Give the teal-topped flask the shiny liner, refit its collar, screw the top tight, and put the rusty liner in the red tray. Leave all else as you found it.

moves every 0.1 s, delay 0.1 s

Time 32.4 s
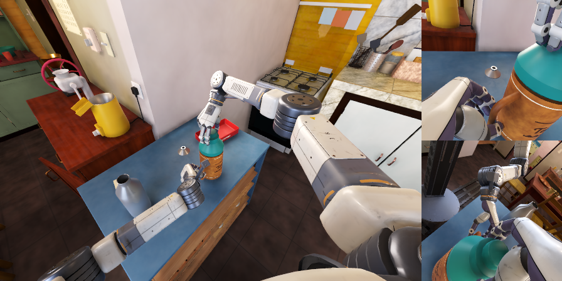C542 R498614383501600500439500421071t514503624i524589625m506589625r490542557l478542552e553559340 L486650363546571554576500435018t515469624i521437625m504437625r488436622l472434609e422616265 E479543

R501499499500559501500r500499504l501498505e567496485
R500500499501557501500t500501500i499499500r500500503l500500503 Lt500501500
R499500499501554501500t500501500r500500502l500500502e546483484 Lt500501500
R499499499500548501500r500500502l500500502
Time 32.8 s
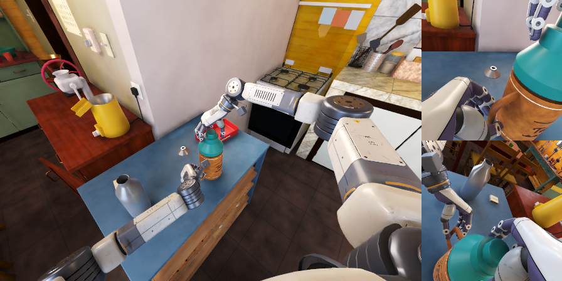C542 R499615383501600500400501497074t515502624i524591625m506591625r490540563l478540557e582556333 L486650363546571554576500435018t515470624i521437625m504437625r488436622l472434609e422617265 E479543

R499499500500542501500r500500502e520476490
R500501499500538501500r500500502
R500500500500536500500r500500502
R500500499500535500500l501500501
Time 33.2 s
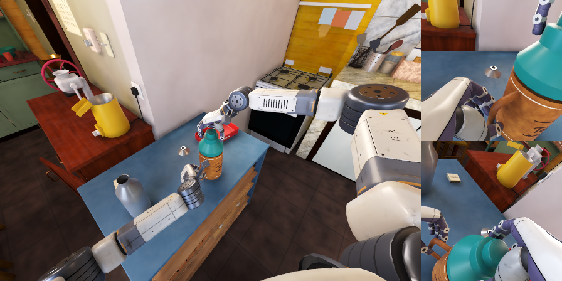C542 R499615383501600500413501550074t515502624i523591625m506591625r490540565l478540559e588547330 L486650363546571554576500435018t515470624i521437625m504437625r488436622l472434609e422616265 E479543

R499499500500535500500e500500500
R499500500500536500500l501499501e498513502
R500500501500541500500
R500500501501546500500
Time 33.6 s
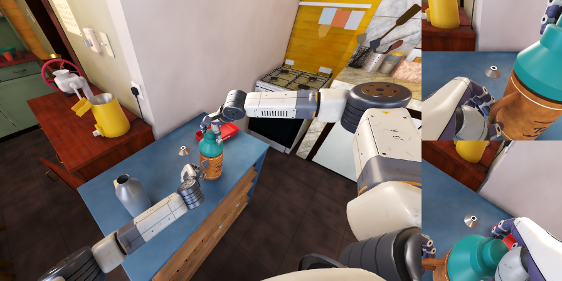C542 R498614382501600499442501582074t515502624i523591625m506591625r490540566l479539560e588548331 L486650363546571554576500435018t515470624i521437625m504437625r488436622l472434609e422617265 E479543

R499500501501552500500
R499500500500557500500e460501516
R499500501500560500500
R499500501500559499500e449503514
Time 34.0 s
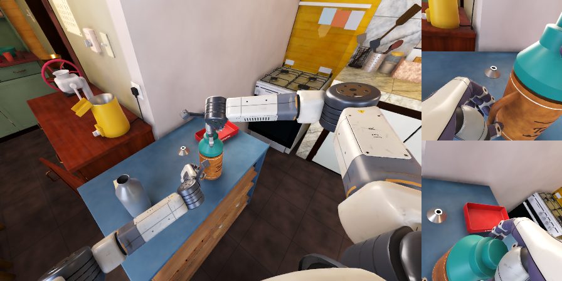C542 R498615383499600500522500598074t515502624i523591625m506591625r490540566l479539560e573550337 L486650363546571554576500435018t515470624i521437625m504437625r488436622l472434609e422617265 E479543

R500501500500545499500
R500500499500523499500
hold
hold
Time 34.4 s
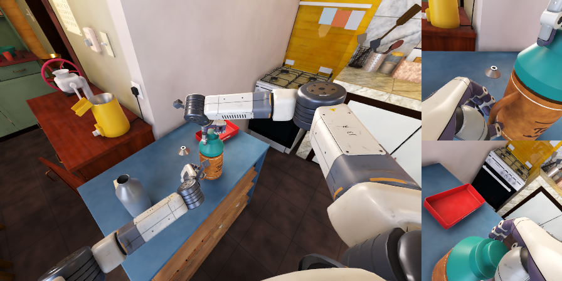C542 R499614383500600501559500581074t515502624i523591625m506591625r490540566l479539560e563551339 L486650363546571554576500435018t515470624i521437625m504437625r488436622l472434609e422616265 E479543

hold
Rt500506500i500494500m500495500
R498501501
Rt500506500i500494500m500495500
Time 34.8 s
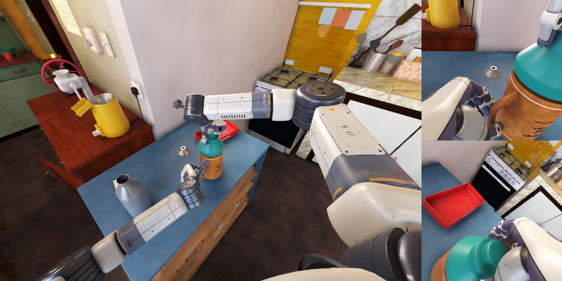C542 R498614383500600500559500581065t515506624i523586625m506587625r490540566l479539560e562551339 L486650363546571554576500435018t515470624i521437625m504437625r488436622l472434609e422616265 E479543

R500500500t500505500i500494500m500495500
Rt500505500i500495500m500495500
R500500500500499500500t499500500i501500500m500495500
R500503500500497500500t500506500i500497500m500498500
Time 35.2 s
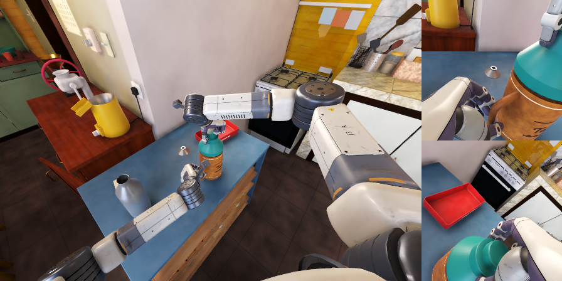C542 R498614383500600500559500581059t515509624i524583625m506584625r490540566l479539560e562551339 L486650363546571554576500435018t515470624i521437625m504437625r488436622l472434609e422616265 E479543

R500505499500492500500t501518499i499492500m500494499r500501498l500500498
R500505499499474500500t502529496i499486499m500489498r500500497e520497496
R500505500499455500500t501530494i499485498m500487497r500500497l501500497e538495491
R501505500499443500500t501530494i499483498m500485497r500500497e547497487
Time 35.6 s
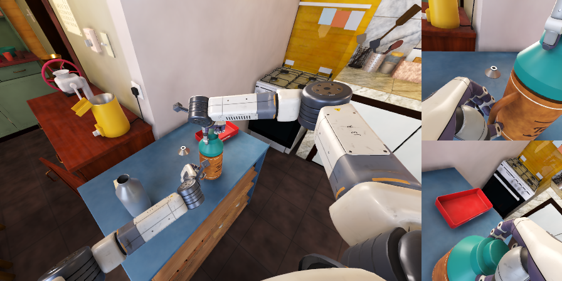C542 R498615383500600500538500592056t516511624i524583625m506583625r490540564l479539558e566550339 L486650363546571554576500435018t515470624i521437625m504437625r488436622l472434609e422616265 E479543

R501504500500442500500r500500497l501501497e547499484
R501504500500445500500r500500497e538499485
R501504500500450500500r500500497l500500498e529497487
R501505500499454500500r500501497l500500498e520494490
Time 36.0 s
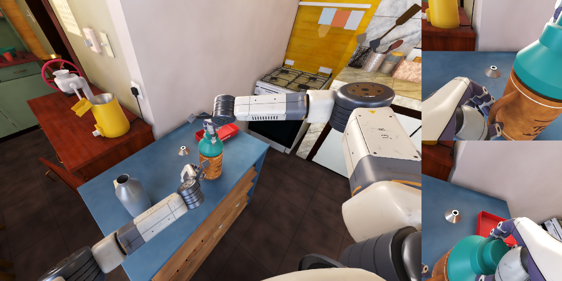C542 R498614383500600500464500593056t516511624i524582625m506583625r490540560l479540555e582549334 L486650363546571554576500435018t515470624i521437625m504437625r488436622l472434609e422616265 E479543

R501505500499459500500
R501505500500463500500
R501505500500464500500r499501498l500501498
R501505500499463500500
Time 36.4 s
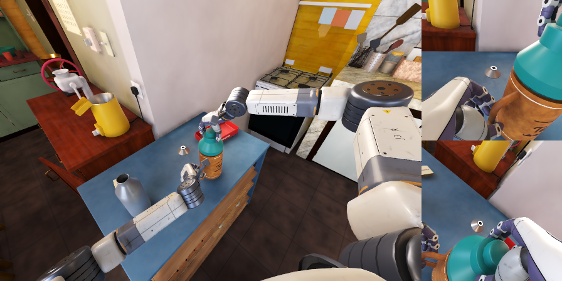C542 R498614383500600500420500560056t516511624i524582625m506583625r490541558l479540553e588547331 L486649363546571554576500435018t515470624i521437625m504437625r488436622l472434609e422616266 E479543

R501505500499463500500e492513504
R501505500499462500500r500502499l500501499e488512506
R501505500500456500500e478516510
R501505500500450500500e468519513
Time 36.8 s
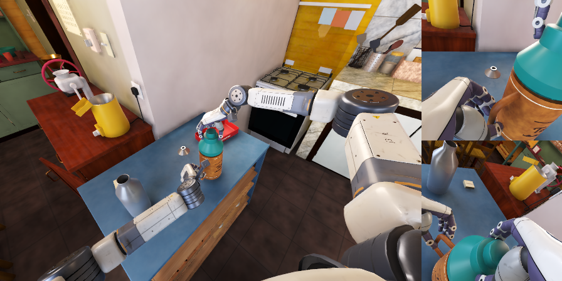C542 R498614383500600501400500504056t516511624i524582625m506583625r490543556l478541551e583554333 L486650363546571554576500435018t515470624i521437625m504437625r488436622l472434609e422616266 E479543

R500505500499445500500e454515516
R500505500499442499500e441509517
R500505500499440499500
R500504500500440499500
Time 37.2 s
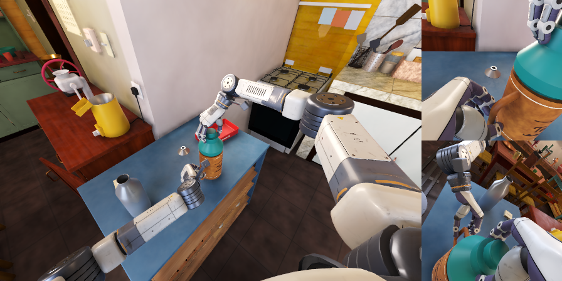C542 R498614383500600501419500441056t516511624i524582625m506583625r490543556l478542551e569557338 L486650363546571554576500435018t515470624i521437625m504437625r488436622l472434609e422616265 E479543

R500500499499456500500
R500494499499478499500
R501493500
R501494500
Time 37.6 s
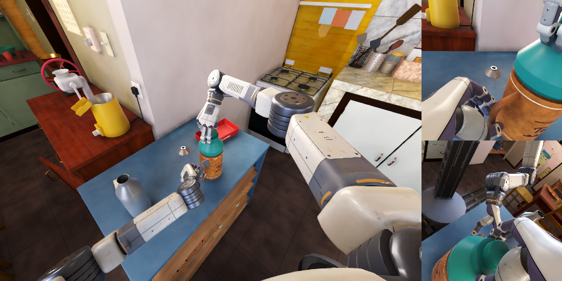C542 R498613383500600500458500409056t516511624i524582625m506583625r490543556l478542551e548557340 L486650363546571554576500435018t515470624i521437625m504437625r488436622l472434609e422616265 E479543

hold
hold
R500499500
R500497500500501500500 Lt500508500i500491500m500491500r500492500l500492500
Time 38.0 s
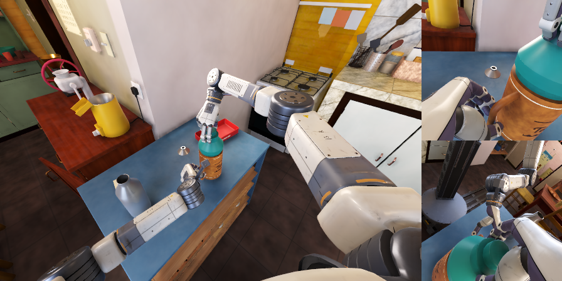C542 R498612383500600500458500409056t515511624i524582625m507583625r490543556l478542551e548557340 L486649363546571554576500435018t515470624i521437625m504437625r488436622l472434609e422616265 E479543

R501490500500502500500 Lt500513500i500487500m500487500r500489500l500488500
R500481500500505500500 Lt500511500r500489500l500489500
R500468500500511500500e516482501
R502462502500516501500
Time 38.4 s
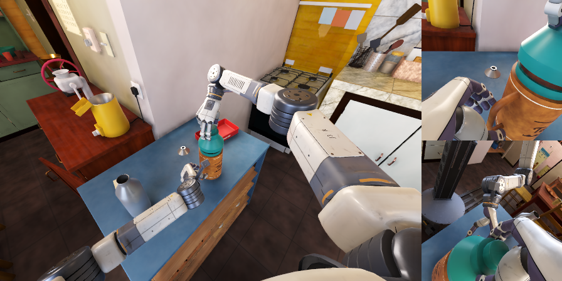C542 R498605383501600500451500413056t515511624i524582625m507583625r490543556l478542551e551554340 L486650363546571554576500435043t515482625i521424625m504424625r488424622l472422609e422616265 E479543

R510466507500519501500
R518477513500520500500 L500499499
R527490522500520500500 L496494496
R533501527500520500500 L492487492
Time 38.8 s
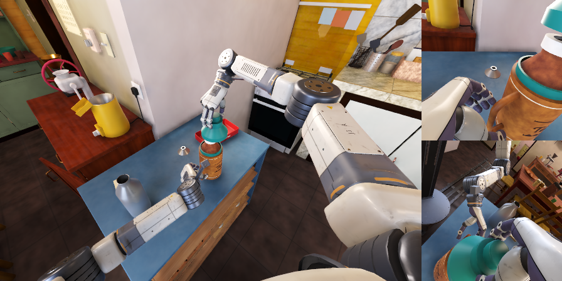C542 R503595387500600500432500427056t515511624i524582625m507583625r490543556l478542551e558549340 L486649363546571554576500435044t515483624i521424625m504424625r488423622l472421609e422616265 E479543

R537507529500520500500 L487480488
R536508529500520500500 L484473488501500499500e477495494
R532511526500520500500 L481465493504501497500e474491496
R527517522500520500500 L480458500506501495500e474489497
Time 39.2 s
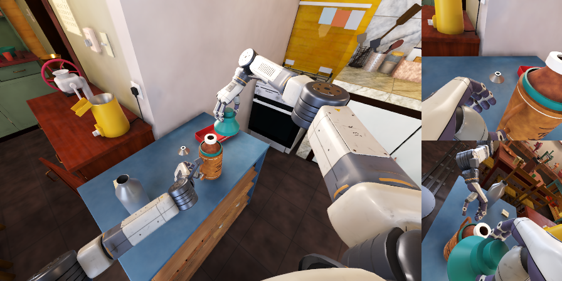C542 R519599399500600499412500452056t515511624i524582625m507583625r490543556l478542551e563551339 L480638358547569555576500435044t515483625i521424625m504424625r488423622l472421609e413615263 E479543

R522524518501520500500 L478453506507501493500e476488498
R518530514501519500500 L479451508507501493500e478488499
R512535509500519500500e521513494 L485450509509501492500e483488501
R507540506500520500500e522514493 L495451510510501492500e492491504
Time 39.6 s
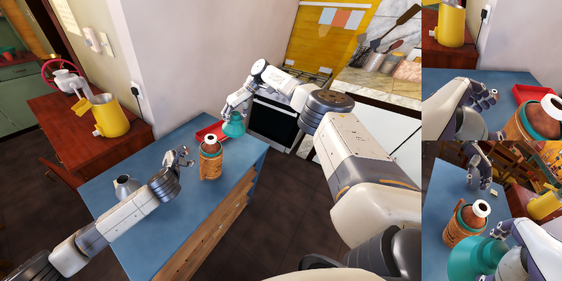C542 R526610405500600500403500478056t515511624i524582625m507583625r490543556l478542551e570557337 L472619361554558561575500434044t515483625i521424625m504424625r488423622l472421609e404610262 E479543

R503545503500520500500 L512458511510501491500e506496509
R501547501501520500500 L525469511509501492500
R501548500501520500500 L527482508506501494500
R501548499501520500500 L519491505504501497500
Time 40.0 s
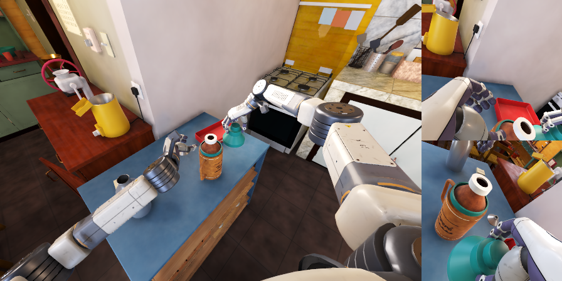C542 R527627406500600500400500503056t515511624i524582625m507583625r490543556l478542551e576562335 L478605365560545566574500433044t515483625i521424625m504424625r488423622l472421609e407609265 E479543

R499547499500520500500 L509497501
R498547499500519500500e505517494
R499544500501518500500e502515497
R500539500501516500500
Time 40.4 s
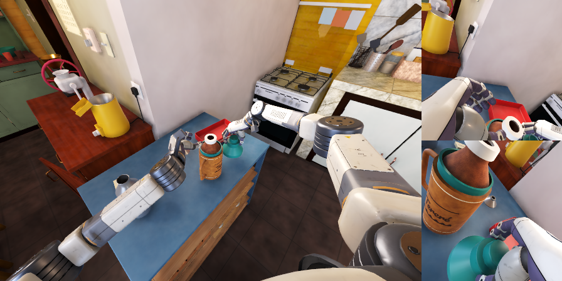C542 R527648406500600500405500532056t515511624i524582625m507583625r490543556l478542551e581571332 L482604366561542567573500432044t515483625i521424625m504424625r488423622l472421609e411610267 E479543

R501529500500511500500
R500520500500506500500
R500513500 L500500500
R499509500
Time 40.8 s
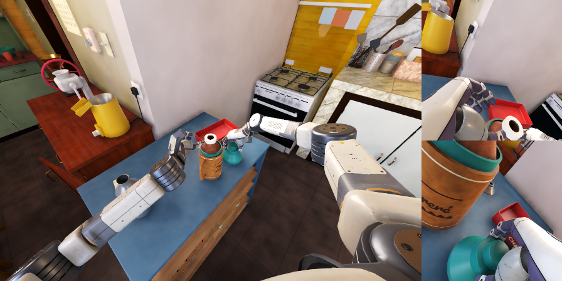C542 R527657406500600499410500543056t515511624i524582625m507583625r490543556l478542551e579575331 L482604366561542567573500432044t515483625i521424625m504424625r488423622l472421609e411610267 E479543

hold
hold
hold
Rt502527495i497485498m500487498 Lt500502500i500498500m500498500r500498500l500498500
R500502500500499500500t501512499i499493499m500494499 Lt500514500i500486500m500486500r500486500l501490500
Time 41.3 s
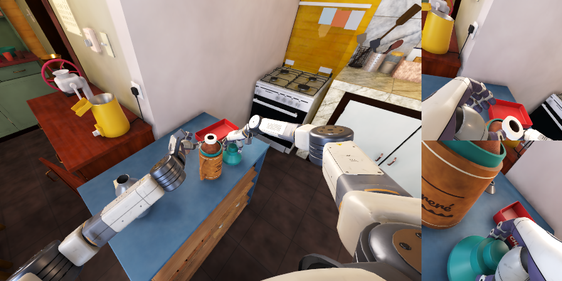C542 R527659406500600500409500542056t515511624i524582625m507583625r490543556l478542551e579577331 L482604366561542567573501432044t515483625i521424625m504424625r488423622l472421609e411610267 E479543

Rt500499500i501500500m500501500 Lt500525500i500475501m500476501r500477501l500481496
R500500499t500498500i501503500m500503500 Lt500526498i500475499m500475500r500475499l500482494
R501495499500502500500t500496500i500505500m500505500 Lm500483500r500484499l500489495
R501487500499505501500t500489500i499511500m500511500r500499502l500499501 Ll500493497
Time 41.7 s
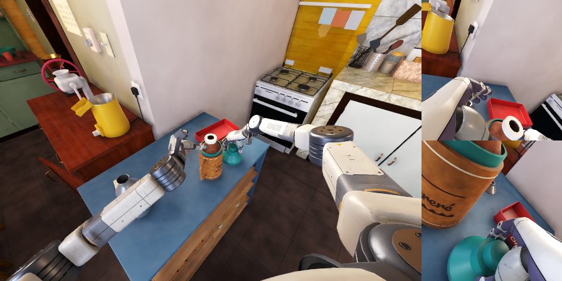C542 R527658406500600500409500543062t515508624i525585625m507586625r490543556l478542551e579576331 L482604366561542567573500432096t515510623i521396625m504396626r487395622l473402606e411610267 E479543

R501478501498510504500t500491500i499508500m500508500r500498506l501498505 Ll499494497
R500471501497514506500t500495500m500503500r500499504l500499504
R501468500497517507500t500501500r500497504l501498504e521476496
R501469500497518507500t500501500i500499500r500498504l501499504 Ll500499499
